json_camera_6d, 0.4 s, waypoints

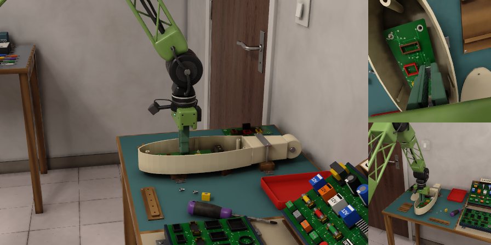R -1 82 1374, 0 93 36, -20 -36 91, 7. Base. Camera 1414, 0 -93 -36
{"arm": {"position": [-0.001, 0.082, 1.374], "rotation": [-0.979, 0.074, -0.190, -0.204, -0.357, 0.912], "gripper": 0.007}, "base": [0.000, 0.000, 0.000]}

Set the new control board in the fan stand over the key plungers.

{"arm": {"position": [-0.001, 0.083, 1.375], "rotation": [-0.979, 0.075, -0.189, -0.204, -0.356, 0.912], "gripper": 0.023}, "base": [0.000, 0.000, 0.000]}
